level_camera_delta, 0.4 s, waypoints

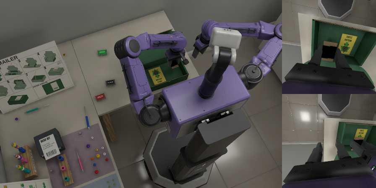R 322 1367 851, -13 99 -6, -80 -14 -59, 45. L 187 1408 817, 0 100 -1, -93 0 -36, 42. Base. Camera 2321, 0 91 40, 100 0 0

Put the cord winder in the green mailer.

R499500500 L500558502500500500490 B500500500
